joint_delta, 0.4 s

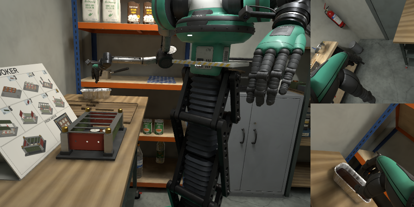R joints -35 18 51 103 -22 -69 76, 74 -732 1001, -12 -40 -91, -24 -88 42, 32, tips 15 23 125, 21 71 126, 4 71 126, -12 71 122, -28 73 109. L joints -13 48 15 130 42 -79 20, 392 336 1116, 0 1 -100, -100 1 0, 96, tips 15 12 123, 21 -106 124, 4 -106 125, -13 -107 122, -28 -104 102. Torso joints 462. Base. Camera 852 445 1191, -74 -63 -24, -66 75 3

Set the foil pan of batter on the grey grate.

R559525487345437549577501t500500500i500500500m500500500r500500500l500500500 L499500501500501500499500 B500500500
